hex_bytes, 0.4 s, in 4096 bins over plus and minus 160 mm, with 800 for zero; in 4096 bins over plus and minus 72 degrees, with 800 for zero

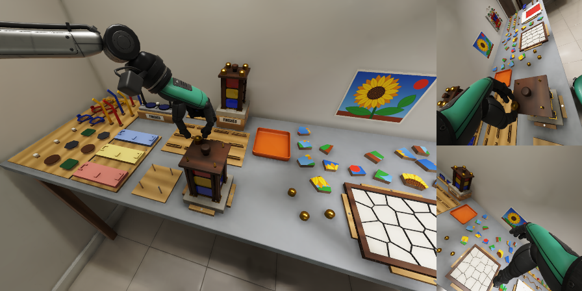R 410 42 188, 0 100 1, 16 -1 99, 96, tips 15 -12 123, 21 106 124, 4 106 125, -13 107 122, -28 104 102. L -61 267 335, -1 100 0, -97 -1 -24, 25, tips 15 -27 124, 24 -67 125, 6 -67 125, -10 -41 65, -21 -39 59. Base. Head 9 33. Camera 460, -2 68 73, 100 3 0

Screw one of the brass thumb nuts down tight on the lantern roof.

8008008008008008000008008008008008008008008008008008008008008008008178087FD7FE806437BF9800800800800800800800800800800800800800800800800800800800800
